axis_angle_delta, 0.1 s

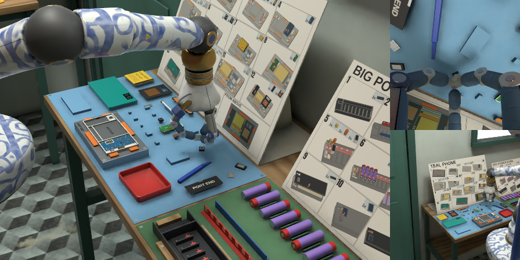R 559 -177 41, 1 -1 -100, -2 100 -1, 20, tips 0 -18 132, 15 9 133, -16 9 133. Base. Camera 40 -1073 717, 42 74 -53, 87 -49 0

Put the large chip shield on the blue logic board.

position: -5.1 2.8 0.3; rotation: 0.04 0.01 -1.00 18.5; gripper: 0.5; thumb: 0.0 0.3 -0.1; index: -0.5 -0.3 -0.3; middle: 0.4 -0.2 -0.3
